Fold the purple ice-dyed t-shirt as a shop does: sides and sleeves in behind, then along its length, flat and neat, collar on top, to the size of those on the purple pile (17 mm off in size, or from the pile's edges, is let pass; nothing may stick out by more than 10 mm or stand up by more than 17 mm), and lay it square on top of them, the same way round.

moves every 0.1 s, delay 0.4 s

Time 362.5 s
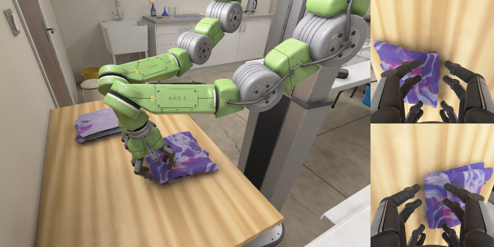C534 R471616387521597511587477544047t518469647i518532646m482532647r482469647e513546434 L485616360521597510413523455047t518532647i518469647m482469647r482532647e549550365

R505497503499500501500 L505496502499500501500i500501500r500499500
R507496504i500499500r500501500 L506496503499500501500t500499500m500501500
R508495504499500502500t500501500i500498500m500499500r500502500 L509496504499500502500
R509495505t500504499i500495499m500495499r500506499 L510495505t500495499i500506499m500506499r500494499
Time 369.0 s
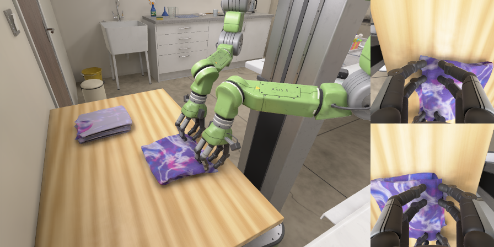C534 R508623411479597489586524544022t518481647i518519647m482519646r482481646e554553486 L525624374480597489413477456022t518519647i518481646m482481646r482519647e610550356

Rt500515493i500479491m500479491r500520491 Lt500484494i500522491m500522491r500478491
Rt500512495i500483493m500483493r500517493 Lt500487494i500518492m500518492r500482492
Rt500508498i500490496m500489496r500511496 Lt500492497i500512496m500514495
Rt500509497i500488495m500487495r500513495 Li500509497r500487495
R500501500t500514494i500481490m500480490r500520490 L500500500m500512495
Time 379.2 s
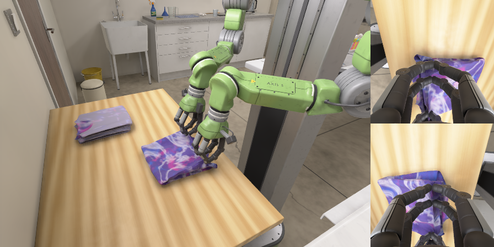C534 R506616409479597489587523544000t519493644i518507644m482507643r482493643e554551484 L522617374483598492413481455000t518507644i518497642m482495643r482505643e607550360

R489488495502500497500 L491488496
R489488494501500497500 L489488495500500498500
R488488494501500497500 L489487495501500497500
R487487494502500497500 L488486494501500497500
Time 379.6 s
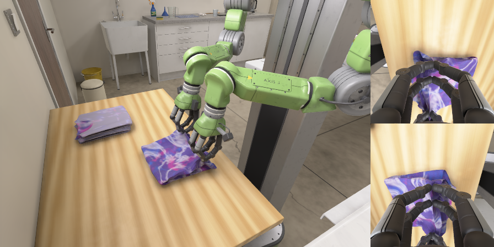C534 R502613408482598491587520545000t519493644i518507644m482507643r482493643e553551480 L519613372485599493412483455000t518507644i518497642m482495643r482505643e604551363

R487487494502500497500 L488487494501500497500
R486487493502500497500 L487487494501500498500
R486488493502500497500 L487487493501500498500
R486488493502500497500 L487488493501500497500
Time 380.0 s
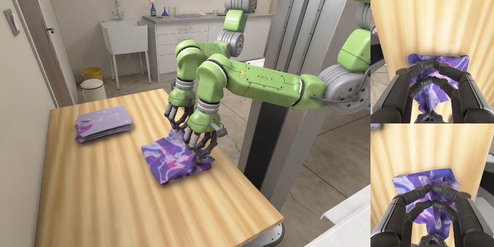C534 R498608405486599493588516545000t519493644i518507644m482507643r482493643e550551473 L515608370488599494412486455000t518507644i518497642m482495643r482505643e599551366

R486488493502500497500 L487488493501500497500
R485488493501500497500 L487489494501500497500
R486489493501500497500 L486489494501500497500
R487490493502500497500 L486490493501500497500
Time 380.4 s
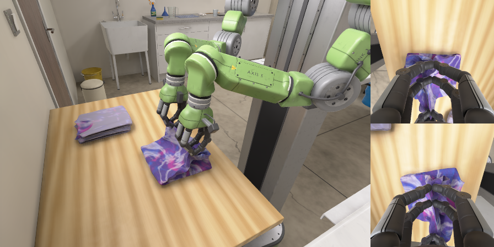C534 R492603403491599496589510545000t519493644i518507644m482507643r482493643e545550465 L510603368491600496411490455000t518507644i518497642m482495643r482505643e592551368

R487490494502500498500 L487490493501500498500
R487491494501500498500 L488491494501500498500
R488492494501500498500 L488492495501500498500
R488493494501500498500 L488492495501500498500
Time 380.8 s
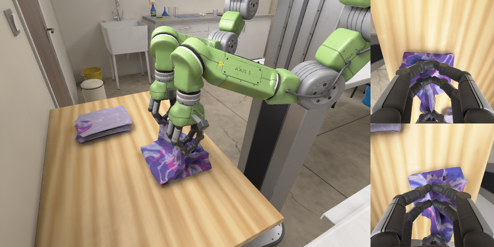C534 R486598399496600498589505545000t519493644i518507644m482507643r482493643e539548458 L504598365496600498411495455000t518507644i518497642m482495643r482505643e582550368

R489493494501500498500 L489493494501500498500
R490494495 L489494495
R491495496501500498500 L490494495501500499500
R492495496 L492495496
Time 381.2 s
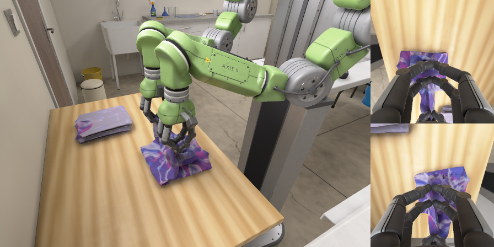C534 R481595397499600500589501545000t519493644i518507644m482507643r482493643e533545452 L499595362499600499411499455000t518507644i518497642m482495643r482505643e574548368

R493495496500500499500 L493496496500500499500
R496497498 L497498499500500499500
L499498500
hold
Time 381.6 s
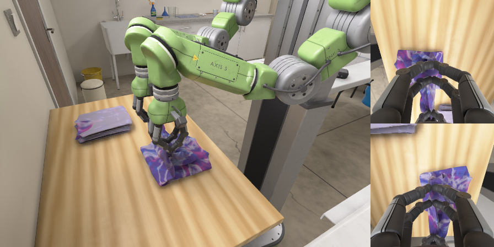C534 R476592394502600501589498545000t519493644i518507644m482507643r482493643e528543448 L494592359502600501411502455000t518507644i518497642m482495643r482505643e568547367

hold
R501500501
hold
L501500501
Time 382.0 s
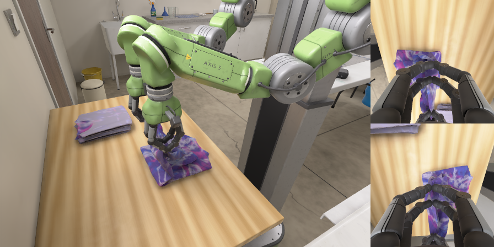C534 R474591393503600502589496545000t519493644i518507644m482507643r482493643e526542446 L492591358503600501411504455000t518507644i518497642m482495643r482505643e565545367

L502500501
L502500501
hold
hold
hold
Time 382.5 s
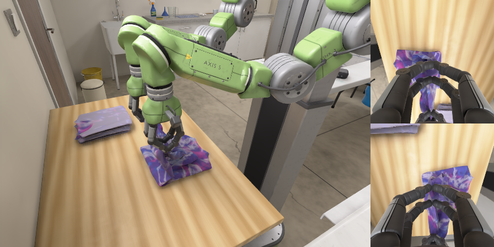C534 R474591393503600501589497545000t519493644i518507644m482507643r482493643e526542446 L492591358503600501411503455000t518507644i518497642m482495643r482505643e565546367

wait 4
B507500500
B519501500
B531501500
B535501500
B530501500
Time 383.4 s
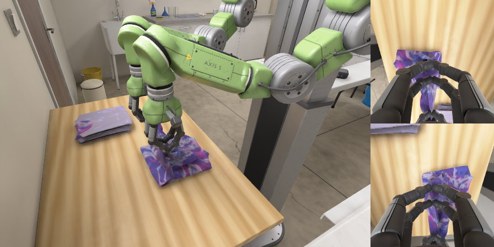C534 R474591393503600501589497545000t519493644i518507644m482507643r482493643e526542446 L492591358503600501411503455000t518507644i518497642m482495643r482505643e565546367

B517501500
hold
hold
hold
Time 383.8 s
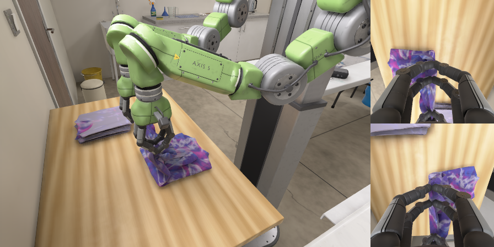C534 R465591390503600501589497545000t519493644i518507644m482507643r482493643e516542442 L483591355503600501411503455000t518507644i518497642m482495643r482505643e555546363

hold
hold
hold
hold
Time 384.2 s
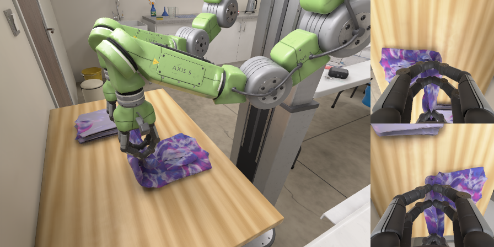C534 R460592387503600502589496545000t519493644i518507644m482507643r482493643e513542441 L478592353503600502411504455000t518507644i518497642m482495643r482505643e552546362

hold
hold
hold
R502499501
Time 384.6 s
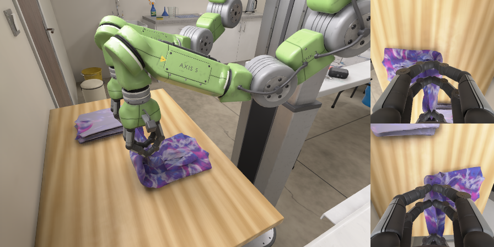C534 R461591388503600501589497545000t519493644i518507644m482507643r482493643e513542440 L479591353503600501411503455000t518507644i518497642m482495643r482505643e551546362

L499500500
hold
hold
hold
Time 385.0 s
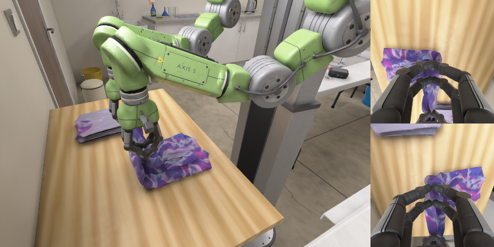C534 R461591388503600501589497545000t519493644i518507644m482507643r482493643e513542440 L479591353503600501411503455000t518507644i518497642m482495643r482505643e552546362

hold
hold
hold
hold
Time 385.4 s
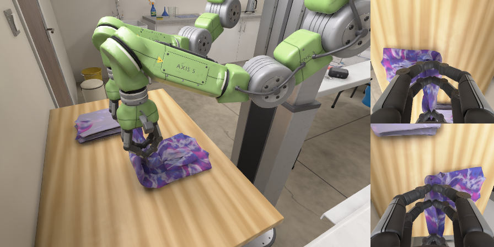C534 R460592388503600502589497545000t519493644i518507644m482507643r482493643e512542440 L478592353503600501411503455000t518507644i518497642m482495643r482505643e551546362

R497501499 L497501499
R493501497500500499500 L494501497501500499500
R491502496501500498500 L491502496501500498500
R490502495 L490502495
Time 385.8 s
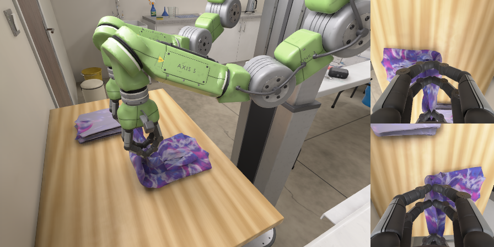C534 R461591388503600501589497545000t519493644i518507644m482507643r482493643e513542440 L479591353503600501411503455000t518507644i518497642m482495643r482505643e551546362

R489503495501500499500 L489503494500500499500
R488504494500500499500 L489503494501500499500
R488504494500500499500 L488504494501500499500
R487505494501500499500 L487505494500500499500
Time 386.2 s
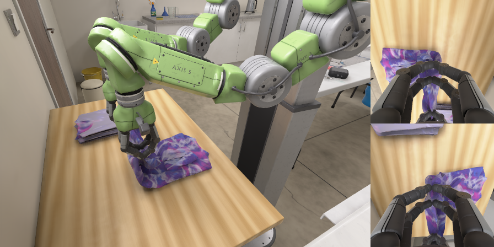C534 R458592387504600502589495545000t519493644i518507644m482507643r482493643e510542438 L476592352505600502411505455000t518507644i518497642m482495643r482505643e548545361

R486505494501500499500 L486506493500500499500
R486505493500500499500 L486506493500500499500
R486506493500500499500 L486506493501500499500
R486507493 L486506494
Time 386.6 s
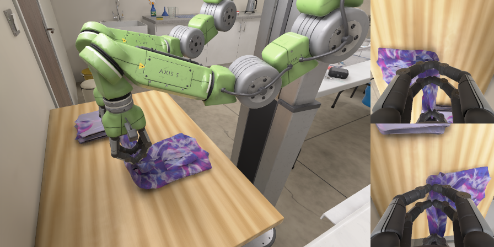C534 R453594384506600503589493545000t519493644i518507644m482507643r482493643e505541434 L471594349507600504411507455000t518507644i518497642m482495643r482505643e542545360

R486507493500500500500 L486506494
R487507494 L487507494
R488507495500500500500 L488508494500500500500
R488508495 L489508494
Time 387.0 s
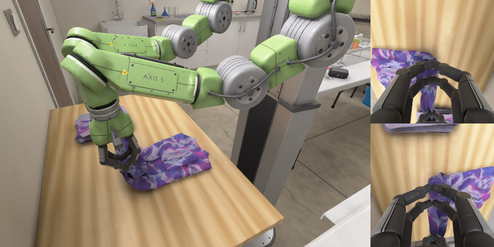C534 R447597381509600504589490545000t519493644i518507644m482507643r482493643e499540430 L465597346509600504411510455000t518507644i518497642m482495643r482505643e535545358

R488508495 L489508495
R490507495 L490508495
R491507495 L491508496
R493507496 L492507496
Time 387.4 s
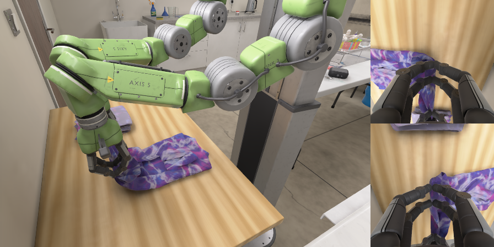C534 R441600378509599505589490545000t519493644i518507644m482507643r482493643e494539426 L459600343509599505411510455000t518507644i518497642m482495643r482505643e529545356

R494506497 L493506497
R495505498 L495504498
R497503499 L498503499
hold
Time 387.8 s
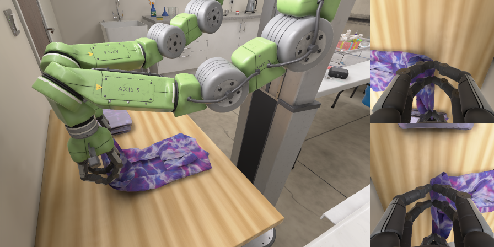C534 R436603375509599505589489545000t519493644i518507644m482507643r482493643e489538423 L455604341510599505411511455000t518507644i518497642m482495643r482505643e524545355

hold
hold
hold
hold
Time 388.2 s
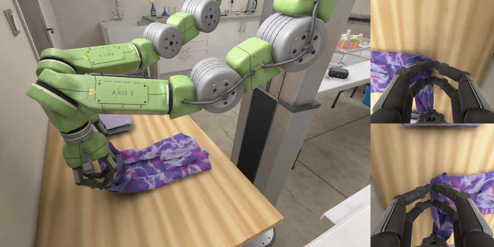C534 R434606374509599505589490545000t519493644i518507644m482507643r482493643e487537421 L452606339509599505411510455000t518507644i518497642m482495643r482505643e522545354

hold
hold
hold
R501502501e498502499 L501502501e498504500
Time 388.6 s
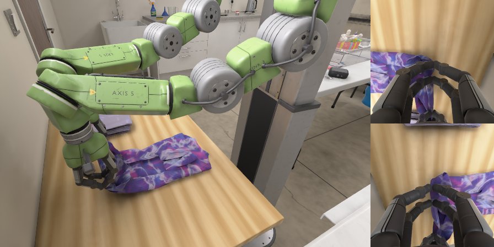C534 R434606374509599505589490545000t519493644i518507644m482507643r482493643e487537421 L452606339509599505411510455000t518507644i518497642m482495643r482505643e522545354

R501510501e498509499 L501509501e498511500
R501518501e498517499 L501518501e498519500
R501523501e498522499 L500523501e498522500
R500523501e498523499 L500523500e498523500
R501519501e499521500 L501519500e498521500
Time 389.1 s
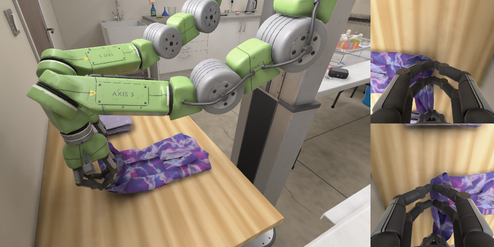C534 R434607374509599505589490545000t519493644i518507644m482507643r482493643e487537421 L452607339509599505411510455000t518507644i518497642m482495643r482505643e522546354

R501511501e499513499 L501511501e498514500
L501503501
hold
hold
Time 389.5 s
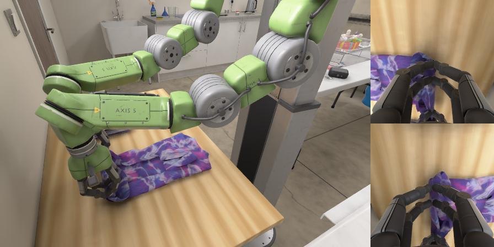C534 R434617374509599505589490545000t519493644i518507644m482507643r482493643e487546421 L452617339509599505411510455000t518507644i518497642m482495643r482505643e522554354

R501499500
hold
hold
hold
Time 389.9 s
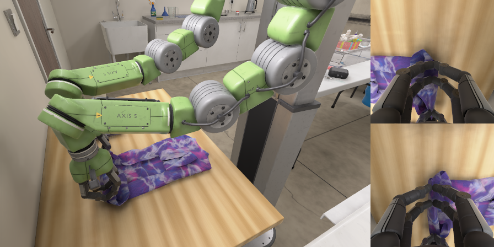C534 R434618374509599505589490545000t519493644i518507644m482507643r482493643e487549421 L452618339509599505411510455000t518507644i518497642m482495643r482505643e522558354

hold
R499500500 L500500500
R497501499 L498501499
R496503499 L496502498
R495504498 L494503498
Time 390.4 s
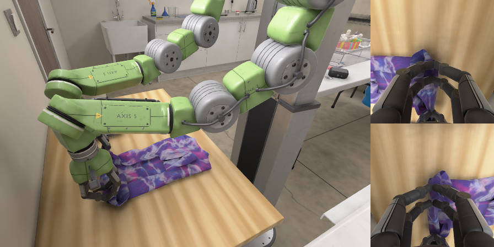C534 R434618374509599505589490545000t519493644i518507644m482507643r482493643e487549421 L452619339509599505411510455000t518507644i518497642m482495643r482505643e522558354

R494503498 L494504497
R494502497499500501500 L494503497499500501500
R494503497 L494504497
R494503497 L493503497
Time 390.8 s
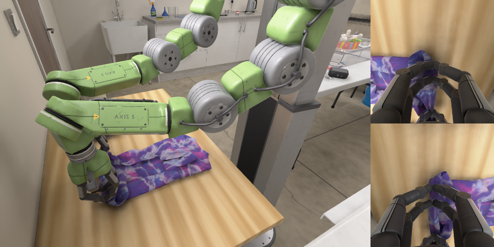C534 R432619373509599505589490545000t519493644i518507644m482507643r482493643e486549420 L451619339509599505411510455000t518507644i518497642m482495643r482505643e521558353

R493504498 L494503497
R493504498 L494503497500500501500
R494503498 L494503497
R495502498499500501500 L494503497
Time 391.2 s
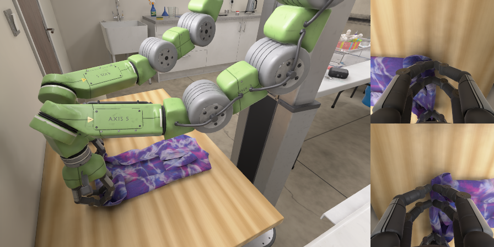C534 R429621372509600504589490545000t519493644i518507644m482507643r482493643e483547418 L448621337509600504411510455000t518507644i518497642m482495643r482505643e518557353

R496502498 L496502498499500501500
R497502499500500501500 L497502499
R498500499
hold
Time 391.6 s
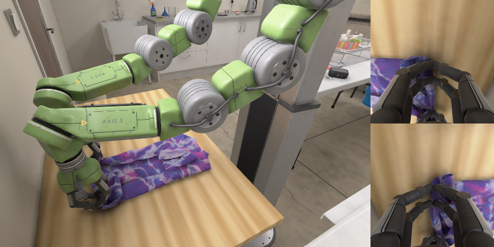C534 R426623370509600504589491545000t519493644i518507644m482507643r482493643e480545416 L445623335508600504411509455000t518507644i518497642m482495643r482505643e515556352

hold
hold
hold
hold
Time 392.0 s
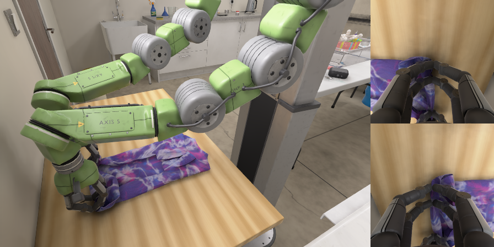C534 R425624369508600504589491545000t519493644i518507644m482507643r482493643e479544415 L443624335508600503411508455000t518507644i518497642m482495643r482505643e514556351

L500498501
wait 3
Rt500519490i500472483m500473484r500527484 Lt500481489i500525484m500527483r500473483
R500499501t500508496i500485493m500486494r500514494 L500499500t500491495i500511494m500513493r500486493
R499499500499500501500t500494502i500504501m500504502r500496502 L499499500t500506502i500491503m500493502r500506502
R498499500t500491503i500508503m500509503r500491503 L498499499499500502500t500508502i500488504m500490503r500509503
R498499500499500502500t500485503i500516503m500516503r500484503 L498499499t500512502i500483504m500486503r500514503
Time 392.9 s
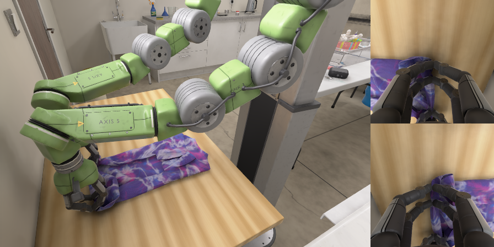C534 R425624369507600504589492545000t519493644i518507644m482507643r482493643e479544415 L443624335508600503411508455000t518507644i518497642m482495643r482505643e513556351

R498498499499500503500t500493501i500509502m500509502r500491502 L498499499499500502500t500505501i500492502m500493502r500507502
R499499499499500503500t500493500i500509501m500508501r500492501 L498499499499500502500t500507501i500491501m500492501r500509501
R498498499499500502500t500499500i500502500m500502500r500498500 L499498500499500503500t500502500i500497500m500496500r500504500
R499496500499500502500t500495500i500506500m500506500r500494500 L499496500499500503500t500507500i500492500m500492500r500508500
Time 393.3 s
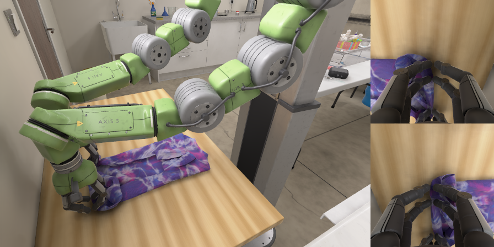C534 R424624369507600503589493545009t519487646i518511645m482512645r482488645e479544415 L442624334506600503411507455007t518513646i518490645m482489645r482510645e513556351

R499494501499500502500r500496500 L499494500499500502500r500506500
R501491501499500502500 L500491500499500502500
R501489501499500502500 L501489501499500502500t500502500
R502487501 L502487501
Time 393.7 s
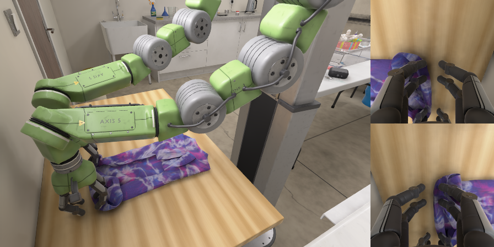C534 R423623368503600502589496545026t519479647i518521647m482521647r482479647e479545415 L441623334503600502411503455023t518520647i518480646m482481646r482520646e514556351

R503485502499500501500 L503485502
R505485503 L505485503
R507486504 L506485504
R509486505 L509486504
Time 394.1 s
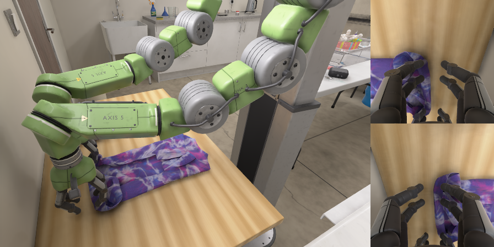C534 R422620368500600500589500545034t519475647i518525647m482525647r482475647e481546417 L440620334500600500411500455034t518525646i518475646m482475646r482525647e516557352

R511488506 L511488505
R513491507 L513491507
R514493507 L514493508
R515494507 L514495507
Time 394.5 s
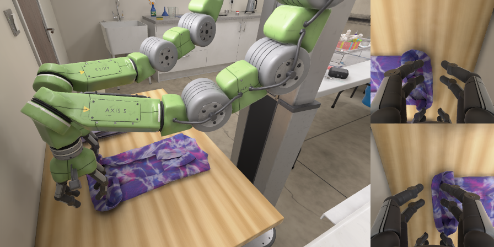C534 R424614369499600499589501545034t519475647i518525647m482525647r482475647e484547419 L442614335500600500411500455034t518525646i518475646m482475646r482525647e517556352

R514496507 L514496507
R512498506 L512498506
R509499505 L509499505
R505500503
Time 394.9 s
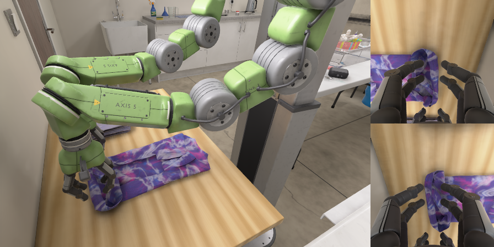C534 R429610372499600499589501545034t519475647i518525647m482525647r482475647e488549422 L447610337500600500411500455034t518525646i518475646m482475646r482525647e522557354

L502500501
hold
L501500501
hold
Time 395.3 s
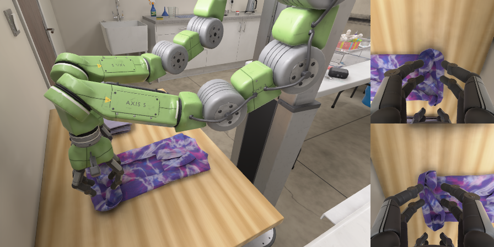C534 R433610374499600499589501545034t519475647i518525647m482525647r482475647e492551425 L451609339500600500411500455034t518525646i518475646m482475646r482525647e526558355

hold
R504499502500500501500 L503499502499500502500
R506500503499500502500 L505499503498500503500
R507500504498500503500 L507499504498500503500
R508500504498500504500 L508500504498500503500
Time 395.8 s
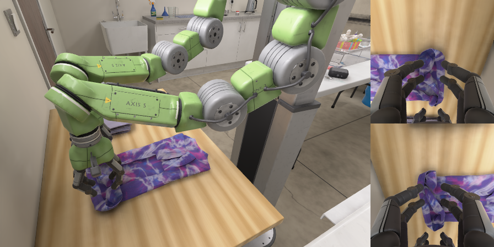C534 R433610374500600500589500545034t519475647i518525647m482525647r482475647e492551425 L451610339500600500411500455034t518525646i518475646m482475646r482525647e526558355

R508501504498500504500 L508501505498500504500
R509502504498500504500m500499500 L508502505498500505500t500499500i500501500m500501500r500499500
R509502503498500505500 L508502505498500505500t500499500m500500501r500499500
R510502503498500505500 L509503506498500505500t501500500m500500501r500499500
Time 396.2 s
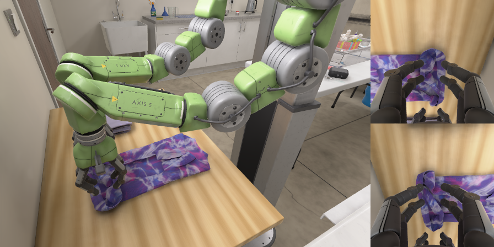C534 R435610375497600498589503545034t519475647i518525647m482525647r482475647e495553427 L453610340497600498411497455034t518525646i518475646m482475646r482525647e530559357

R510503504497500505500 L509503507497500505500t500501500m500499500r500501500
R510504504497500505500 L509504507497500505500m500500499r500501500
R509505503497500506500 L508504507497500505500i500499500
R509505502497500506500i500499500 L507505506497500506500i500501500m500501500r500499500
